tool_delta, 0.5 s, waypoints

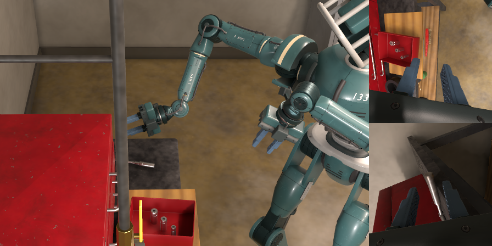R -160 1405 1621, -93 24 -28, 25 97 -2, 38. L 254 1108 1225, -37 92 15, 91 39 -15, 34. Camera 1426, 2 65 76, 100 -4 0

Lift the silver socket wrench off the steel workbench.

R498501555499501498500 L500500500
